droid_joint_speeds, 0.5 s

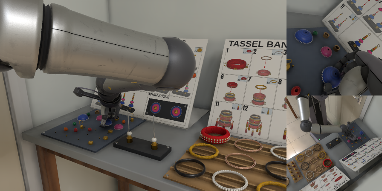R joints 72 38 83 96 46 42 -112, 536 -2 809, -6 25 -97, 97 23 0, 21, tips 13 15 91, 14 62 92, 6 37 58, -8 34 52. Torso joints 769. Base. Camera -114 -461 1143, 86 42 -29, 43 -90 -3

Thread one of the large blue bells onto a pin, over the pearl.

[0.15, 0.36, 0.06, 0.38, 0.18, 0.13, -0.08, 0.92, 0.000, 0.000, 0.000, 0.001, -0.002, 0.001, 0.000, 0.000, -0.002, 0.000, 0.002, -0.004, 0.002, 0.000, 0.000, 0.000]
